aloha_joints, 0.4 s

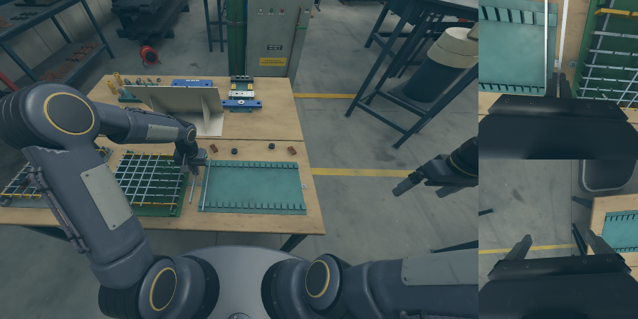R joints 21 -1 -19 98 -17 71 -36, 294 -488 259, 0 0 -100, 0 100 0, 110. L joints -4 34 0 106 -29 45 25, 450 188 94, 0 0 -100, 0 100 0, 5. Torso joints 521. Base. Camera 46 1 722, 60 2 -80, 3 -100 0
[-0.073, 0.588, 0.000, 1.853, -0.499, 0.789, 0.440, 0.04, 0.371, -0.018, -0.323, 1.710, -0.289, 1.234, -0.628, 1.00, 0.521, 0.000, 0.000, 0.000]

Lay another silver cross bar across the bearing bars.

[0.140, 0.524, -0.019, 1.817, -0.476, 0.801, 0.176, 0.00, 0.371, -0.019, -0.323, 1.711, -0.289, 1.233, -0.628, 1.00, 0.521, 0.000, 0.000, 0.000]
